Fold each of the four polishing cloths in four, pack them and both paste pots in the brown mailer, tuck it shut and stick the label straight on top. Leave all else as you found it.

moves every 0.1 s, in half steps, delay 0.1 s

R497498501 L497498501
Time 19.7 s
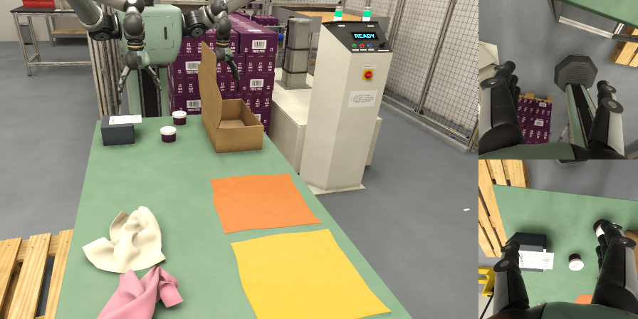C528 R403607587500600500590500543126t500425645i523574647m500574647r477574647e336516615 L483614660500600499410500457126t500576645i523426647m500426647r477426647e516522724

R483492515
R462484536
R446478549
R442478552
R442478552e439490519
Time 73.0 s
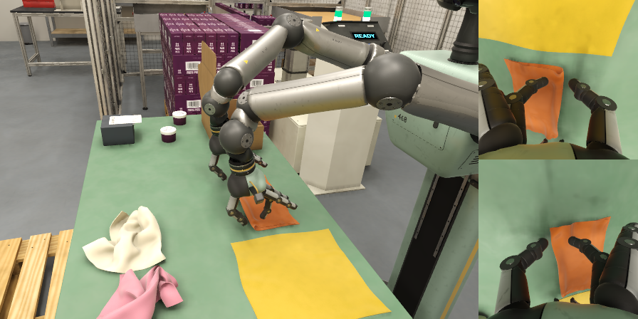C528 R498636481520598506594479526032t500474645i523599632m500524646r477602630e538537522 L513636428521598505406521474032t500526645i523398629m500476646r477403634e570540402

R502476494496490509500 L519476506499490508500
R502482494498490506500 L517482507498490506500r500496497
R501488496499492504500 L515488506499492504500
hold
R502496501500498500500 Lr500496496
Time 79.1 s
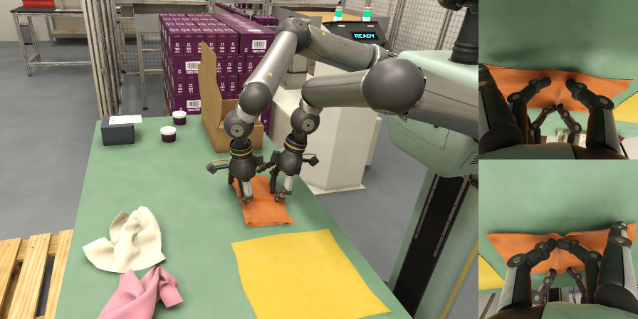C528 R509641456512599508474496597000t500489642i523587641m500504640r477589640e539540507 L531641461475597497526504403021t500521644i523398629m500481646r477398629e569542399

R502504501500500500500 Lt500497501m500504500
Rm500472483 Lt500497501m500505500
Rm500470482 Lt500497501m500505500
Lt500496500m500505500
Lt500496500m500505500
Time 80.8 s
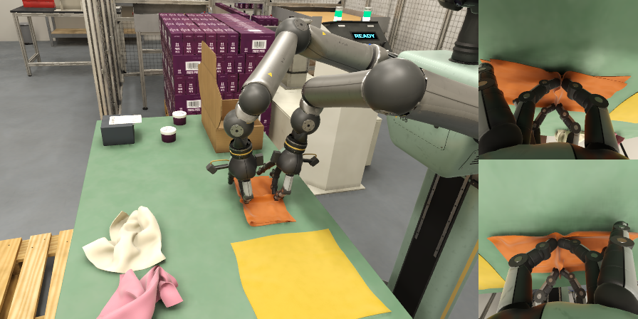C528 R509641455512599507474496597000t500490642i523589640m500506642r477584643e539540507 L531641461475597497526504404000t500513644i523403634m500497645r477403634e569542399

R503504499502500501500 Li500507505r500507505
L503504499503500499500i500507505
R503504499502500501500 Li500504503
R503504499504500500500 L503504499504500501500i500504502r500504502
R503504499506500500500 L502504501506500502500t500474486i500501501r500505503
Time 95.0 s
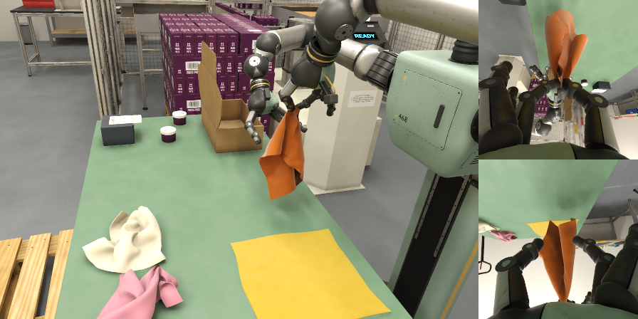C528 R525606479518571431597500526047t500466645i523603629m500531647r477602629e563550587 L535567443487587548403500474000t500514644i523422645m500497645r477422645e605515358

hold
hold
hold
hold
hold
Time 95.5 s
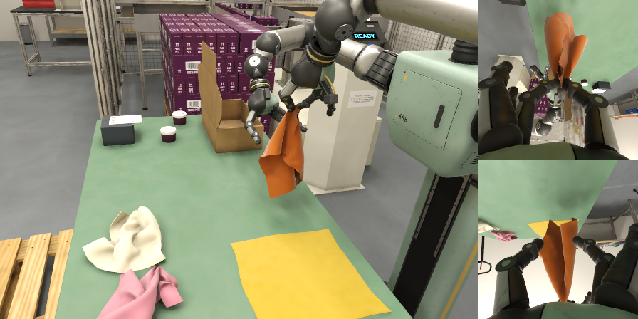C528 R525606479518571431597500526047t500466645i523603629m500531647r477602629e563550587 L535567443487587548403500474000t500514644i523422645m500497645r477422645e605515358

hold
hold
hold
hold
hold
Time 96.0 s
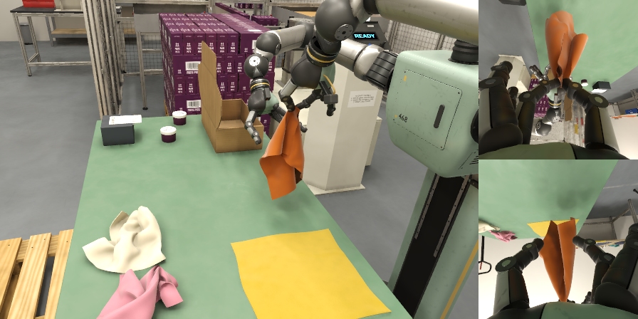C528 R525606479518571431597500526047t500466645i523603629m500531647r477602629e563550587 L535567443487587548403500474000t500514644i523422645m500497645r477422645e605515358

hold
hold
hold
hold
hold
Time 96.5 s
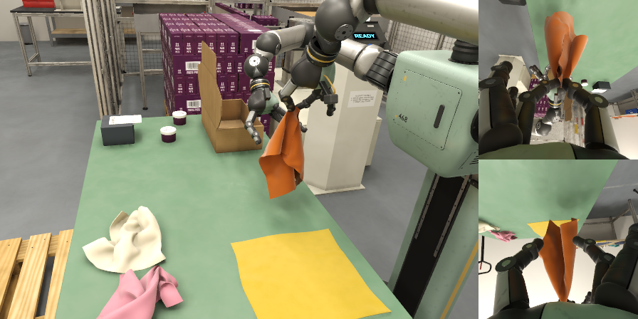C528 R525606479518571431597500526047t500466645i523603629m500531647r477602629e563550587 L535567443487587548403500474000t500514644i523422645m500497645r477422645e605515358

R494502493500492500500t500501500m500499500e485486483
R484506485498484499500t500505500m500495500
R474510474498478499500
R471514469496472499500m500495500
R473516465496468499500m500496499
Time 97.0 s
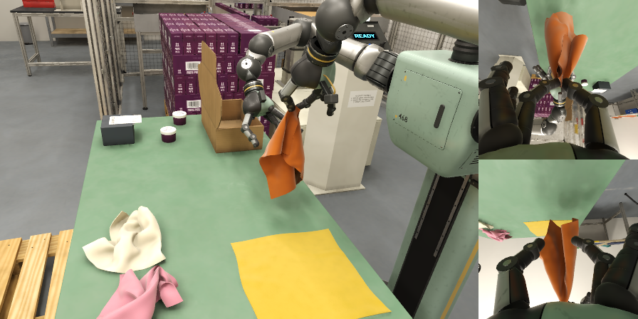C528 R521608475528570434592500538040t500470645i523603629m500527647r477602629e554547577 L535567443487587548403500474000t500514644i523422645m500497645r477422645e605515358

R478518463496468499500t500510498i500496503m500485496r500497502
R488520461496470499500t500502500i500500501m500499500r500500499
R495520459496470499500t500506499i500499501m500493499r500499501
R503524456496468499500t500498501i500502498m500507502r500502498
R505524450496468499500i500501499m500505501
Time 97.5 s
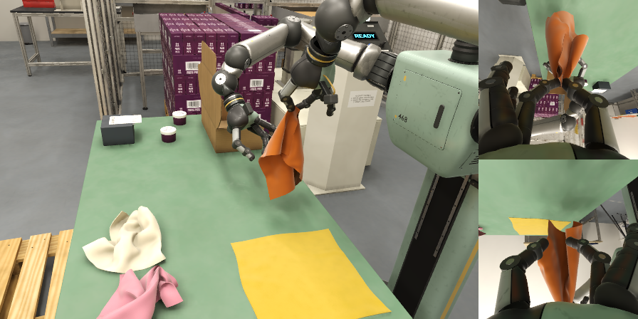C528 R517613466546567441579500561028t500475644i523601630m500520645r477601630e544544560 L535567443487587548403500474000t500514644i523422645m500497645r477422645e605515358

R508526447499470497500
R509526450498474499500
R510522459498480499500r500501500
R509514471498486499500
R508506486500492500500
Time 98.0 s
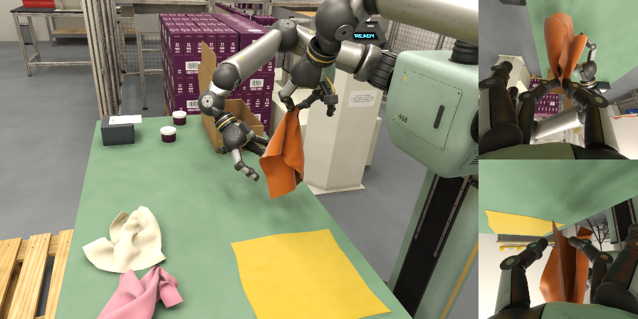C528 R518620454561564454560500580033t500474645i523602629m500525646r477603629e537545536 L535567442487587548403500474000t500514644i523422645m500497645r477422645e605515358

hold
hold
hold
hold
hold
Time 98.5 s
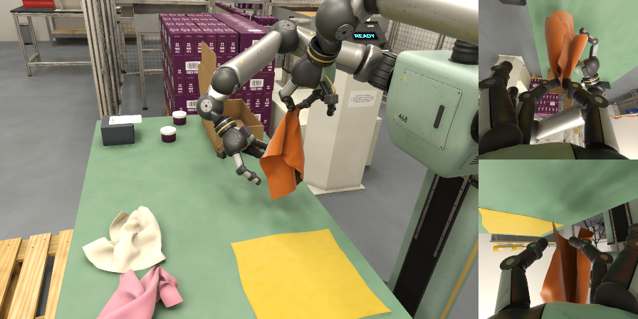C528 R519621452563564456557500582034t500474645i523602629m500525646r477603629e536545533 L536567442487587548403500474000t500514644i523422645m500497645r477422645e605515358

hold
hold
hold
hold
hold
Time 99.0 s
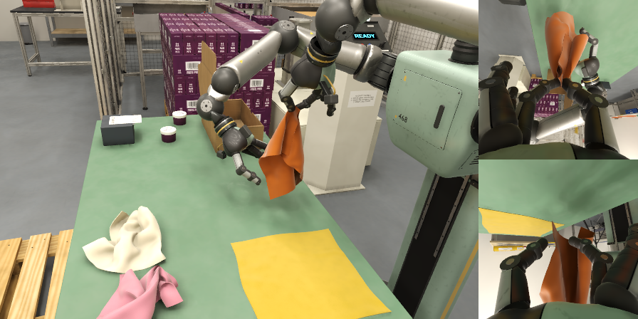C528 R519621452563564456558500582034t500474645i523602629m500525646r477603629e536545533 L536567442487587548403500474000t500514644i523422645m500497645r477422645e605515358

hold
hold
hold
hold
hold
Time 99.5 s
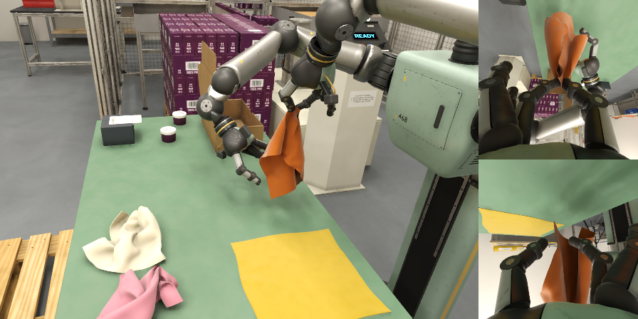C528 R519621452563564456558500582034t500474645i523602629m500525646r477603629e536545533 L536567442487587548403500474000t500514644i523422645m500497645r477422645e605515358

hold
hold
hold
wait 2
R505502498
R509506493
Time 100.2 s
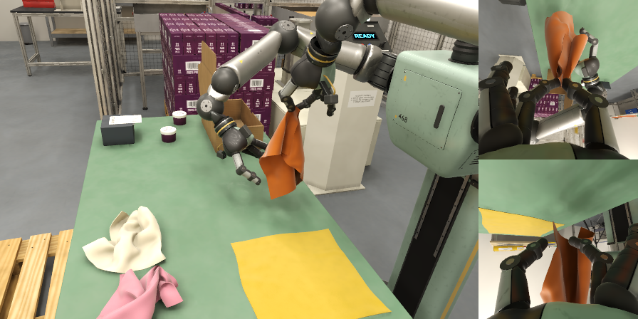C528 R519621452563564456558500582034t500474645i523602629m500525646r477603629e536545533 L536567442487587548403500474000t500514644i523422645m500497645r477422645e605515358

R514510491
R518514488
R519516486
R517516485
R516516487
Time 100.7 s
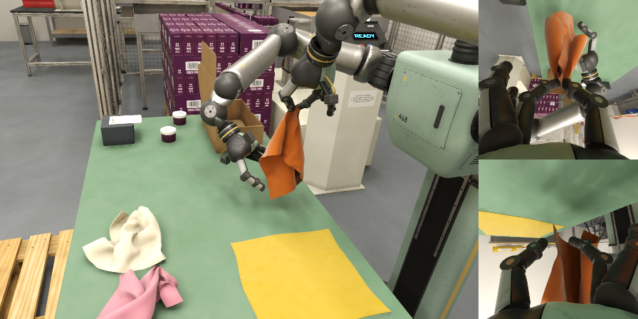C528 R522624449563564456557500582034t500474645i523602629m500525646r477603629e536547533 L536567442487587548403500474000t500514644i523422645m500497645r477422645e605515358

R518514488
R515512489
R511508494
R508504497
hold
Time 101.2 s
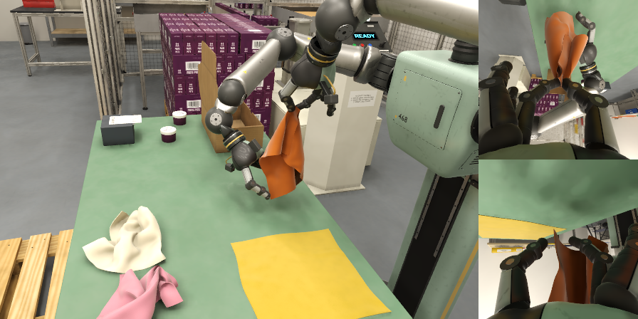C528 R525628446563564456557500582034t500474645i523602629m500525646r477603629e535550532 L536567442487587548403500474000t500514644i523422645m500497645r477422645e605515358

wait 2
Rt500504500m500497500
Rt500505500m500496500
Rt500505500m500496500
Rt500505500m500496500
Rt500505500m500496500
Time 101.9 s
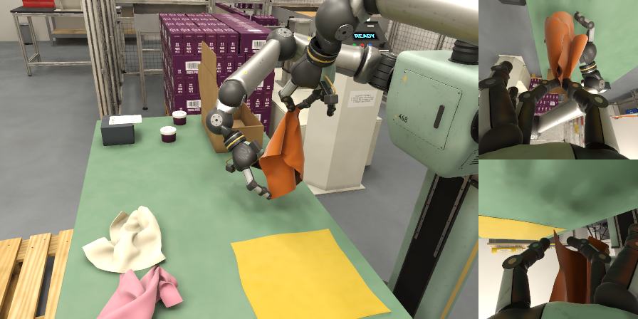C528 R525628446563564456557500582026t500478645i523602629m500521646r477603629e535550532 L536567442487587548403500474000t500514644i523422645m500497645r477422645e605515358

Rt500505500m500496500
Rt500505500m500496500
Rt500505500m500496500
Rt500505500m500496500
Rt500505500m500496500
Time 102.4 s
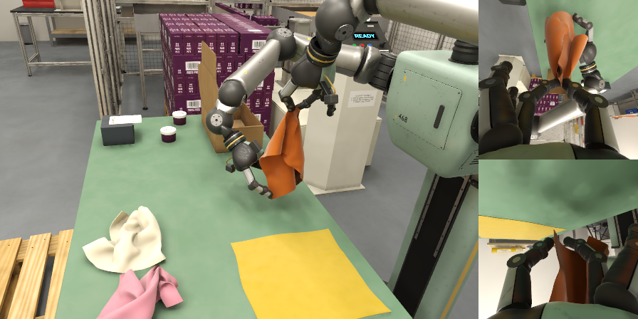C528 R525628446563564456557500582012t500485645i523602629m500515646r477603629e535550532 L536567442487587548403500474000t500514644i523422645m500497645r477422645e605515358

Rt500505500m500496500
Rt500505500m500496500
Rt500505500m500496500
Rt500505500m500496500
Rm500496500
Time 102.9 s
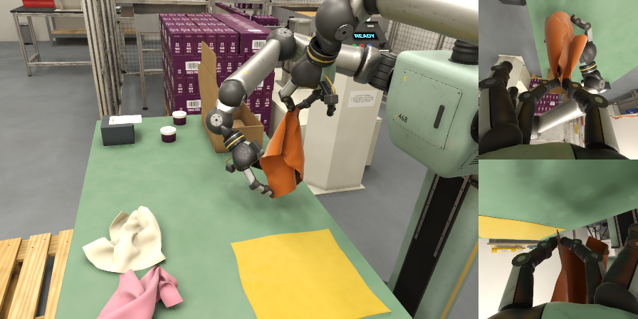C528 R525628446563564456557500582001t500491645i523602629m500510646r477603629e535550532 L536567442487587548403500474000t500514644i523422645m500497645r477422645e605515358

Rt500505500m500495500
Rt500506500
Rm500494499
Rt500503498m500496498
Rt500513493i500498502m500479490r500498502
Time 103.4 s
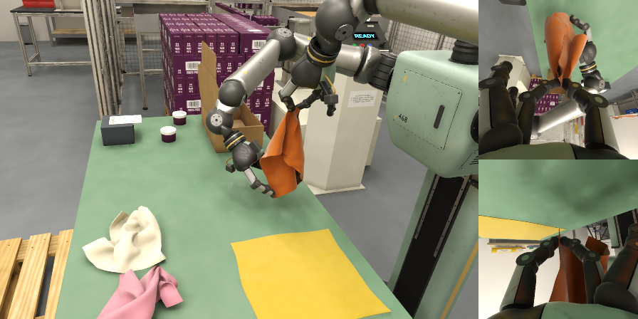C528 R525628446563564456557500582000t500494647i523602629m500510648r477603629e535550532 L536567442487587548403500474000t500514644i523422645m500497645r477422645e605515358

Rt500523486i500496504m500465479r500495504
Rt500529481i500494505m500457469r500493506
Ri500494505m500458470r500494505
Ri500494505r500494505
Ri500494505r500494505
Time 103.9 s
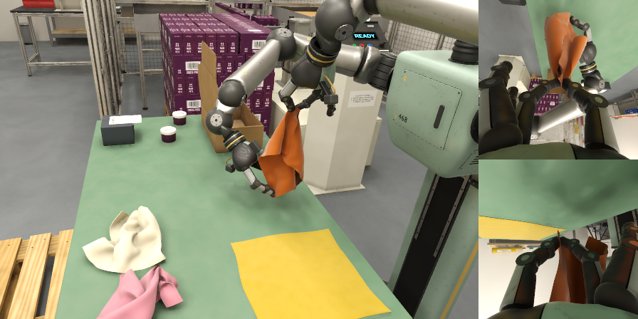C528 R525628446563564456557500582000t500496644i523596635m500508648r477595635e535550532 L535567442487587548403500474000t500514644i523422645m500497645r477422645e605515358

Ri500493505r500494504
hold
Rt500526483r500496502
Ri500496502r500495503
Ri500496502r500494503
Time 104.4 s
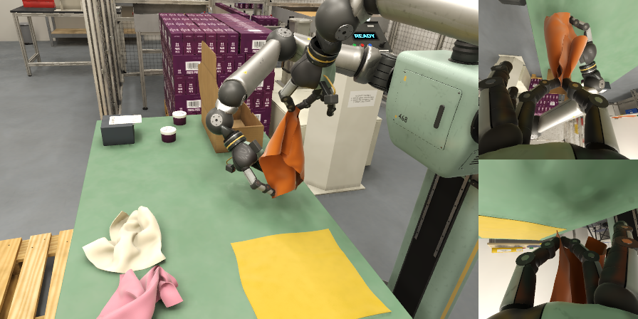C528 R525628446563564456557500582000t500497644i523588640m500509648r477587641e535550532 L536567442487587548403500474000t500514644i523422645m500497645r477422645e605515358

Ri500495503r500494503
Ri500495503
Rr500496502
Ri500498501r500496502
hold
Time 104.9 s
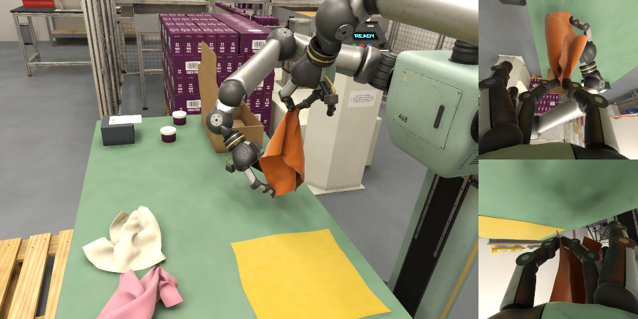C528 R525628446563564456557500582000t500497644i523582644m500509648r477580644e535550532 L536567442487587548403500474000t500514644i523422645m500497645r477422645e605515358

Rr500497501
Ri500499500
hold
Ri500499500
Ri500498501
Ri500497501
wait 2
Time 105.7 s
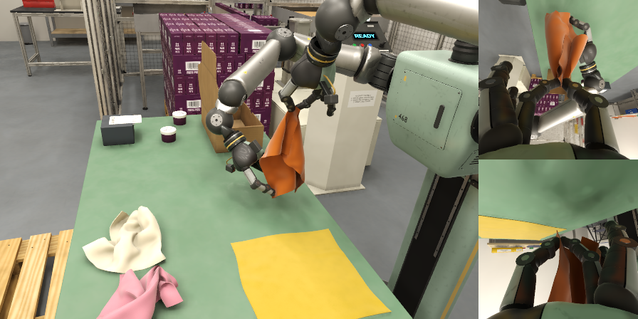C528 R525628446563564456557500582000t500497644i523577645m500509648r477577645e535550532 L536567442487587548403500474000t500514644i523422645m500497645r477422645e605515358

hold
R500488511499504502500 L504498495502500501500
R497476523501508503500 L507500488
R497462535505514504500m500458469 L508500480504500501500e516506483
R496452542504518506500 L510498474506500502500
R497444544504520506500 L512498470506500502500
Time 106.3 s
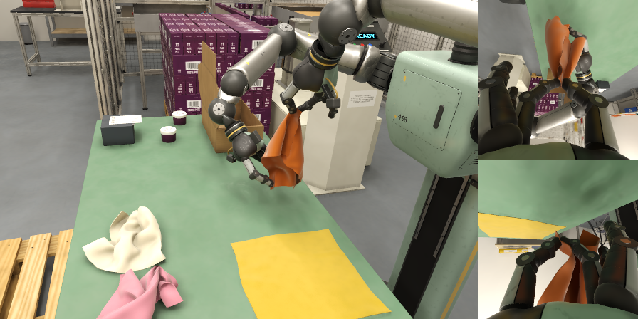C528 R524623451558567453564500577000t500497644i523577645m500509648r477577645e537548539 L536567439487585550403500474000t500514644i523422645m500497645r477422645e607516356

R499442540506518507500 L511500472506500502500
R498440536507518505500 L509504471506500500500
R502438533509520506500 L509506471506500500500
R505438530509520506500e530468544 L509510473506500502500
R505438530507520505500e531468541 L510512476506500502500
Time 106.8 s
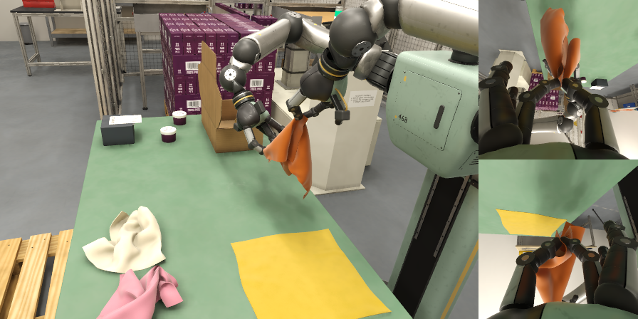C528 R524607461544573447577500563000t500498644i523577645m500509648r477577645e544541557 L538568431485582555403500474000t500514644i523422645m500497645r477422645e613521348

R507438526507518505500e529474535 L510516476506500502500
R508436523509518506500 L509518478506500502500
R509434516509520506500 L507522481506500502500
R509432510507520505500 L506524485506500500500
R510430506509518504500 L506526490506500500500
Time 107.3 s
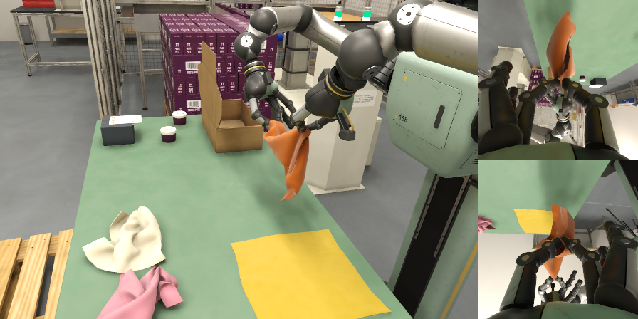C528 R525590467529578445588500547000t500498643i523577645m500510648r477577645e553534568 L540574426484579559403500474000t500514644i523422645m500497645r477422645e618527341

R512432503510514502500 L506526491
R512432498509514504500 L506526491504500501500
R510432497509514504500 L505528493506500502500
R510430497509514504500e517452479 L504530495
R510434496510514502500t500524485m500456468 L503528497504500501500
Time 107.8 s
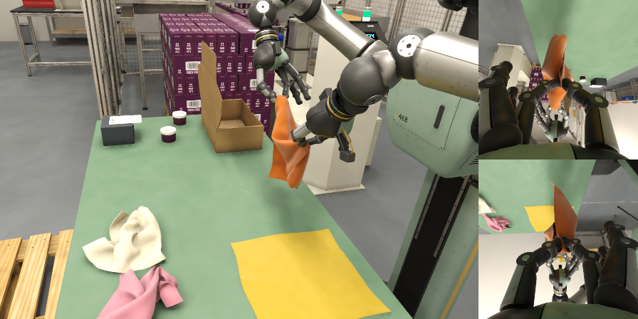C528 R527570468518584449595500532000t500499643i523577645m500510649r477577645e559522567 L541582423483576563403500474000t500513644i523422645m500497645r477422645e620534336

R510446496508512501500 L503522499
R508462497506508502500 L503516499502500501500
R503480499 L502506501502500501500
R502492501
R502498501500500500500
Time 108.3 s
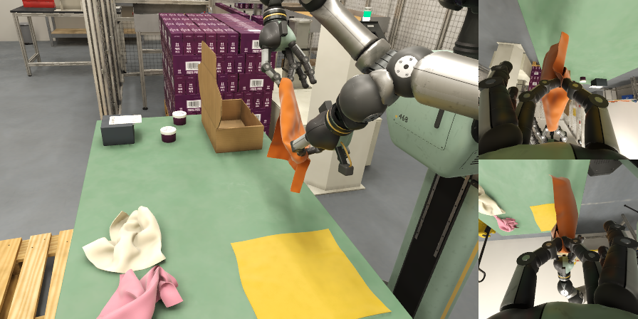C528 R528561467513587452596500526000t500499643i523577645m500510649r477577645e561516564 L541586423483574565403500474000t500513644i523422645m500497645r477422645e620537335

hold
hold
hold
hold
hold
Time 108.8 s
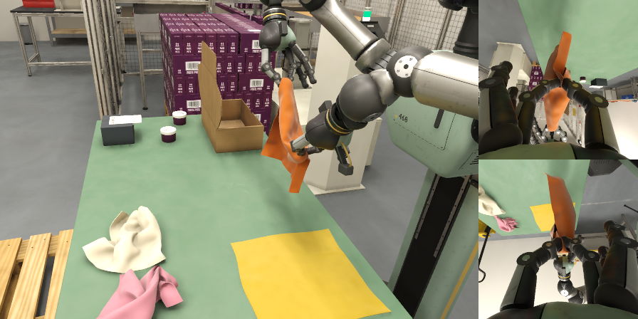C528 R528561467513587452597500526000t500499643i523577645m500510649r477577645e561516564 L541586423483574565403500474000t500513644i523422645m500497645r477422645e620537335

hold
hold
Lm500535474
Lt500481490i500494498m500525482r500494497
Lt500499497i500484491m500501496r500484491
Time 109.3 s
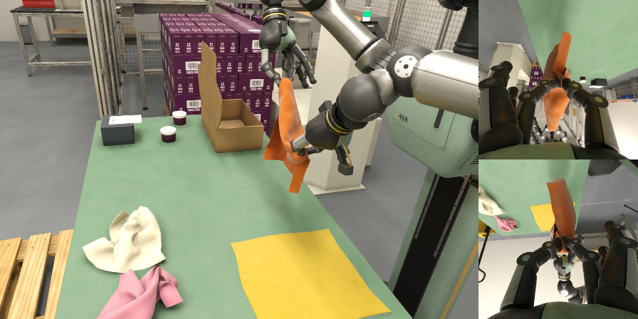C528 R528561467513587452596500526000t500499643i523577645m500510649r477577645e561516564 L541586423483574565403500474000t500513644i523422645m500497645r477422645e620537335

Lt500512500i500486492m500480501r500484491
Lt500516501i500487491m500476501r500483489
Lt500516502i500487491m500476502r500487490
Lt500509501i500490492m500489501
Lt500503501m500497501
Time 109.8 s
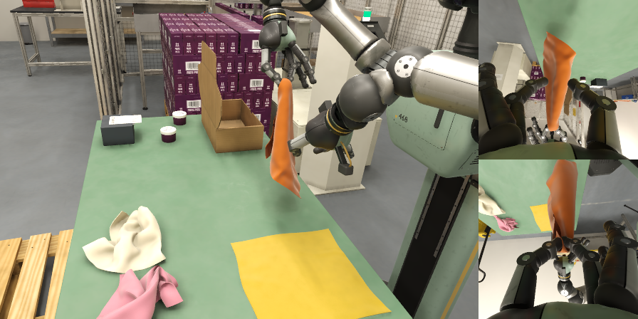C528 R528561467513587452596500526000t500499643i523577645m500510649r477577645e561516564 L541586423483574565403500474037t500528645i523400631m500473646r477399630e620537335

hold
Lm500501500
hold
R503496499 L503504497
R504492495 L506512491502500501500
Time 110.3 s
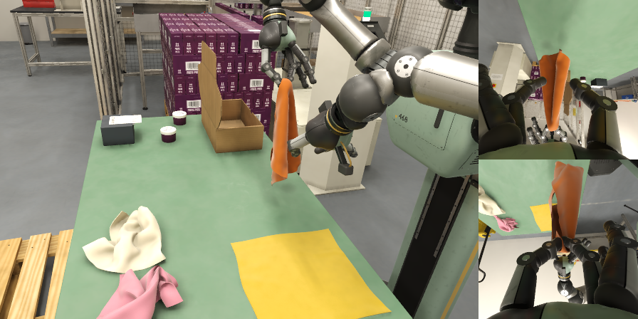C528 R528561467513587452596500526000t500499643i523577645m500510649r477577645e561516564 L541586423483574565403500474037t500528645i523398629m500473646r477397629e620537335

R506486491 L506522485506500502500
R507482488498500499500 L507530483507500503500
R507482488 L507536488506500502500
R506482490498500499500 L504538495506500500500e505518493
R504480489 L501538503506500500500
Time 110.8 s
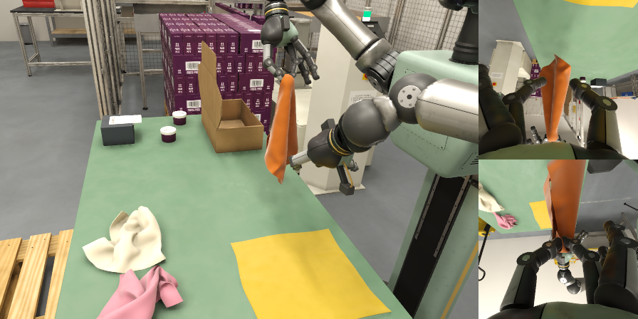C528 R529557464514586451596500526000t500499643i523577645m500510649r477577645e561515562 L542594419482571568403500474037t500528645i523398629m500473646r477397629e623542332

R504480489498502499500 L501538507504500501500
R507482488498500499500 L501538509504500501500
R507482488497500501500 L499534513504500501500
R506486490497500501500 L499526514504500501500
R505490493498500499500 L499518513
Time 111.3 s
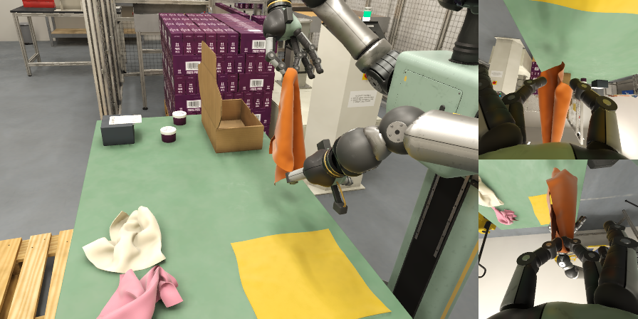C528 R530552460513585449597500526000t500499643i523577645m500510649r477577645e561513559 L541604421481568571403500474037t500528645i523398629m500473646r477397629e623547331

R503492499 L501510509
R502496501
hold
hold
hold
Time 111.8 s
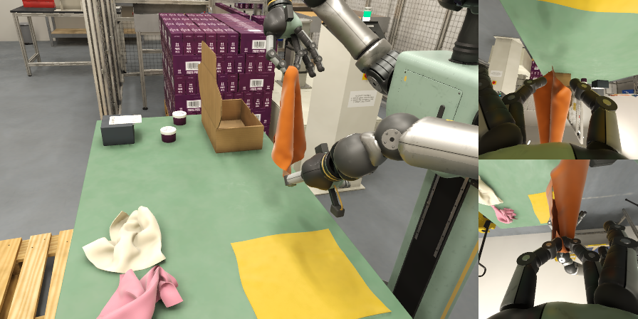C528 R530551460514585449597500526000t500499643i523577645m500510649r477577645e561513559 L541606423481567572403500474037t500528645i523398629m500473646r477397629e621549331

hold
hold
R503498503 L501498503
hold
hold
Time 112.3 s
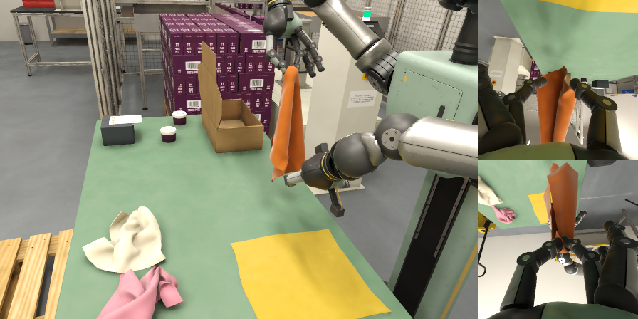C528 R530551460514585449597500526000t500499643i523577645m500510649r477577645e561513559 L541606423481567572403500474037t500528645i523398629m500473646r477397629e621549331

hold
hold
hold
hold
hold
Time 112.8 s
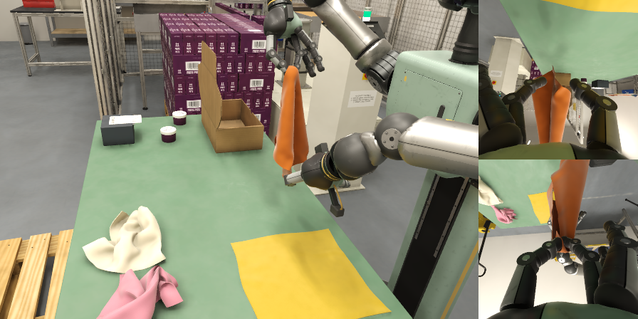C528 R530551460514585449597500526000t500499643i523577645m500510649r477577645e561513559 L541606423481567572403500474037t500528645i523398629m500473646r477397629e621549331

hold
hold
hold
hold
hold
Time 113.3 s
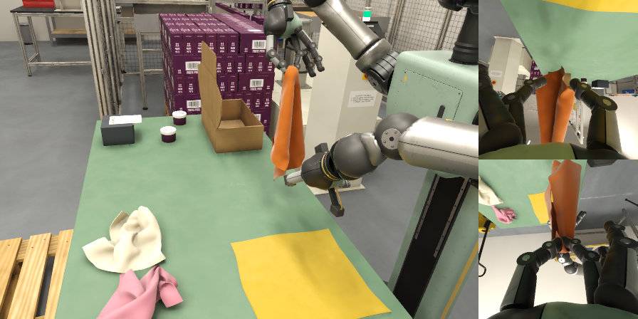C528 R530551460514585449597500526000t500499643i523577645m500510649r477577645e561513559 L541606423481567572403500474037t500528645i523398629m500473646r477397629e621549331

hold
hold
hold
hold
hold
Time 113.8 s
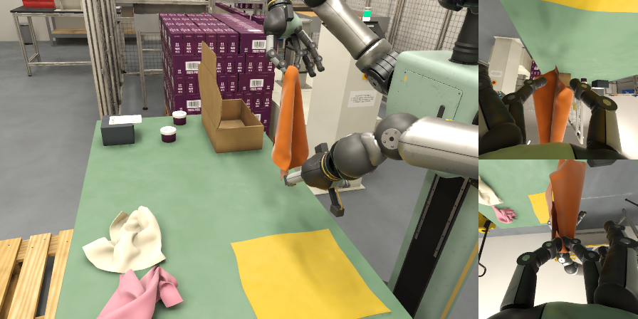C528 R530551460514585449597500526000t500499643i523577645m500510649r477577645e561513559 L541606423481567572403500474037t500528645i523398629m500473646r477397629e621549331

hold
hold
hold
hold
hold
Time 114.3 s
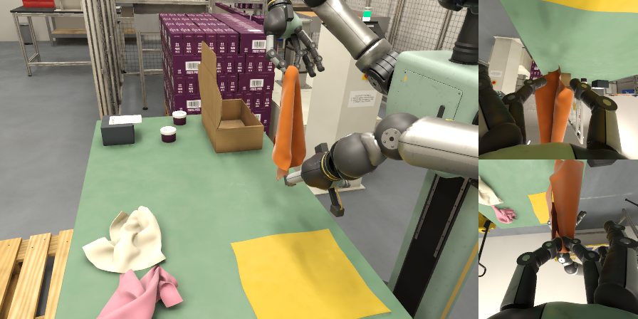C528 R530551460514585449597500526000t500499643i523577645m500510649r477577645e561513559 L541606423481567572403500474037t500528645i523398629m500473646r477397629e621549331

hold
hold
hold
hold
hold
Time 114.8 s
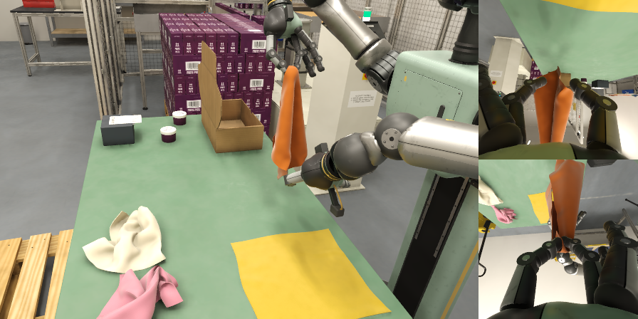C528 R530551460514585449597500526000t500499643i523577645m500510649r477577645e561513559 L541606423481567572403500474037t500528645i523398629m500473646r477397629e621549331

hold
hold
hold
hold
hold
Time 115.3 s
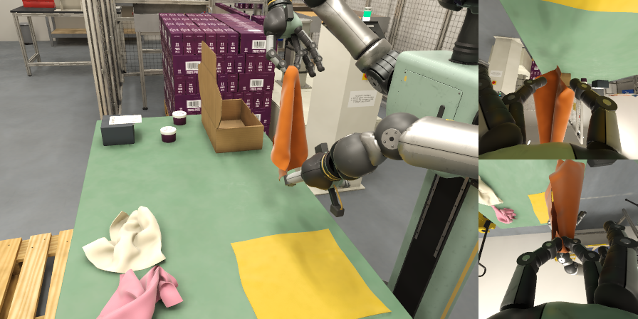C528 R530551460514585449597500526000t500499643i523577645m500510649r477577645e561513559 L541606423481567572403500474037t500528645i523398629m500473646r477397629e621549331

hold
hold
hold
hold
hold
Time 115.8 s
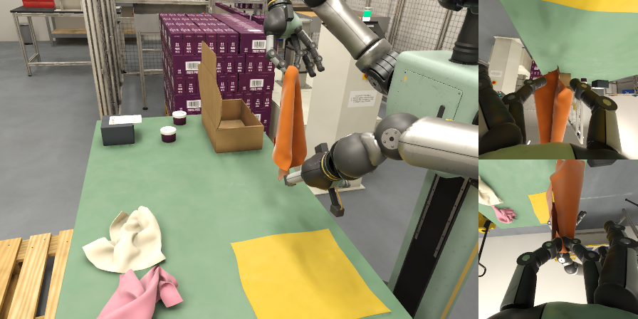C528 R530551460514585449597500526000t500499643i523577645m500510649r477577645e561513559 L541606423481567572403500474037t500528645i523398629m500473646r477397629e621549331

hold
hold
hold
hold
hold
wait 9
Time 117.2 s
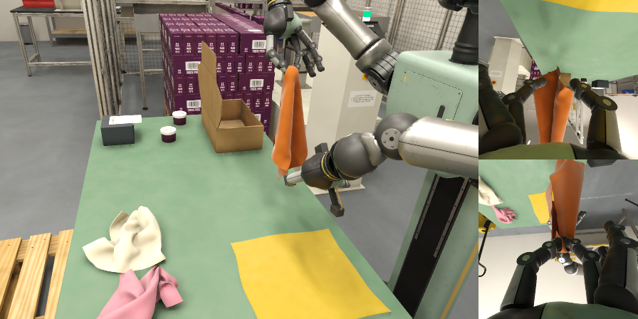C528 R530551460514585449597500526000t500499643i523577645m500510649r477577645e561513559 L541606423481567572403500474037t500528645i523398629m500473646r477397629e621549331

hold
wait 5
R504500501499496502500 L498498499502502501500
R504500500499492504500 L493498497502506501500
R505498498499486504500 L486498497504510501500
R505498498500482506500 L482498497504510500500
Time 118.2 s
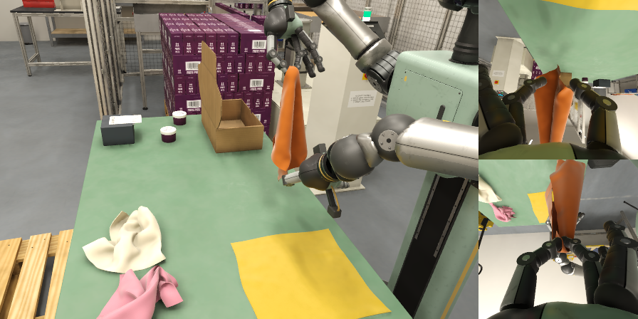C528 R530552460514585449595502530000t500499643i523577645m500510649r477577645e561513559 L539606423483566573403500477037t500528645i523398629m500473646r477397629e620549331

R505500498500482506500 L483498495504512500500
R507500499500482506500 L484498496504512501500
R508498501500480506500 L484496496504512501500
R507496499500480506500 L486496497504512500500
R507498499500482506500 L486496497504512500500
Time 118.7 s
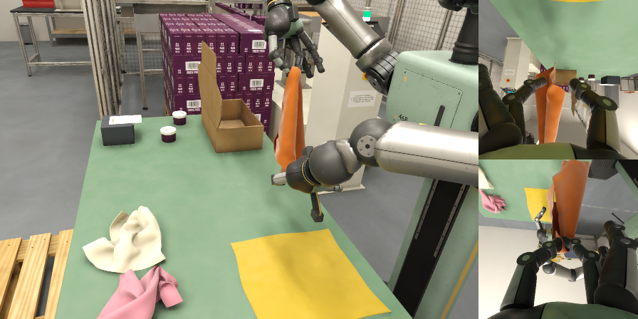C528 R531551459519586452588507547000t500499643i523577645m500510649r477577645e562511556 L534605421491563577401500489037t500528645i523398629m500473646r477397629e615549334

R507500499500482506500 L486498497504512501500
R507498499498482506500 L486498497504512501500
R507498499497480507500 L488496497504512501500
R507500499499482508500e507486488 L490496498504512500500
R507500499500482506500 L492496499504512500500
